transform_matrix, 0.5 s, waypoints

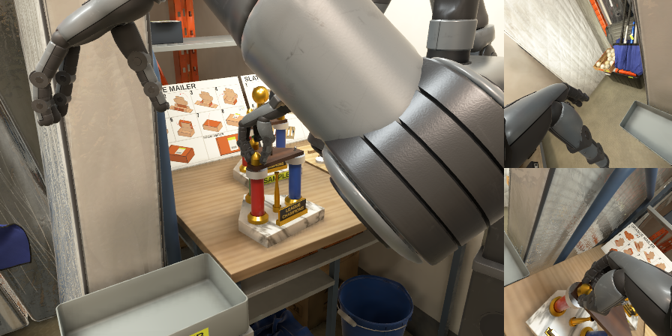R 412 39 197, 1 1 -100, 100 8 1, 17, tips 17 29 124, 25 64 124, 6 61 124, -14 43 57. L 290 440 409, 0 -1 -100, -64 -77 1, 96, tips 17 13 122, 29 -106 123, 6 -107 125, -18 -107 121. Base. Camera -139 667 509, 62 -69 -38, -75 -66 -3
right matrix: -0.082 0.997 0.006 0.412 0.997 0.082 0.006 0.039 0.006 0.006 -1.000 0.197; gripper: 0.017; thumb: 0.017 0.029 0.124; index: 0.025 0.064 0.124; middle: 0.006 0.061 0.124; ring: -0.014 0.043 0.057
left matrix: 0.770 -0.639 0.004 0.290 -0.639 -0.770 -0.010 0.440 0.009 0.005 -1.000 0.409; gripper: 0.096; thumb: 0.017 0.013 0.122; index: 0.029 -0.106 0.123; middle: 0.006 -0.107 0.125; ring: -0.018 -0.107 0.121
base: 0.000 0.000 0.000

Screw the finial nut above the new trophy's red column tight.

right matrix: 0.628 0.778 -0.003 0.413 0.778 -0.628 -0.001 0.042 -0.003 -0.002 -1.000 0.197; gripper: 0.002; thumb: 0.020 0.043 0.120; index: 0.025 0.059 0.123; middle: 0.006 0.057 0.122; ring: -0.013 0.043 0.057
left matrix: 0.769 -0.639 0.004 0.291 -0.639 -0.769 -0.011 0.441 0.010 0.006 -1.000 0.408
base: 0.000 0.000 -0.001
